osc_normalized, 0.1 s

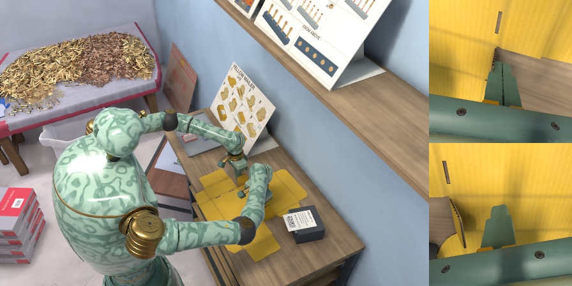R 560 -88 38, 0 5 -100, -27 96 5, 0. L 563 69 44, 2 -17 -99, 0 99 -17, 0. Base. Camera 21 -848 1346, 30 64 -71, 89 -46 -4

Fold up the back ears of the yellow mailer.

[-0.008, -0.002, 0.009, 0.022, -0.014, 0.165, 1.00, 0.000, 0.000, 0.000, 0.000, 0.000, 0.000, 0.91, 0.000, 0.000, 0.000]
